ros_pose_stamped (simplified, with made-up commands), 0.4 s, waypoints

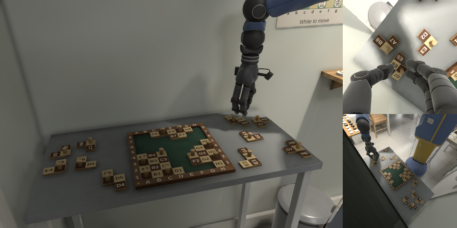R 709 -432 72, 2 1 -100, -33 94 0, 28, tips 0 -26 176, 15 24 178, -15 25 178. Camera 96 300 514, 75 -49 -45, -56 -83 -2
pose: {position: {x: 0.7085, y: -0.4322, z: 0.0721}, orientation: {x: -0.168, y: 0.986, z: 0.002, w: 0.008}}
gripper: {position: 0.0282}
thumb: {thumb_x: 0.0000, thumb_y: -0.0262, thumb_z: 0.1765}
index: {index_x: 0.0152, index_y: 0.0245, index_z: 0.1783}
middle: {middle_x: -0.0152, middle_y: 0.0245, middle_z: 0.1783}

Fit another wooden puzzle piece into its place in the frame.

pose: {position: {x: 0.6857, y: -0.4938, z: 0.0618}, orientation: {x: -0.150, y: 0.989, z: 0.004, w: 0.004}}
gripper: {position: 0.0283}
thumb: {thumb_x: 0.0000, thumb_y: -0.0259, thumb_z: 0.1765}
index: {index_x: 0.0152, index_y: 0.0243, index_z: 0.1783}
middle: {middle_x: -0.0152, middle_y: 0.0243, middle_z: 0.1782}
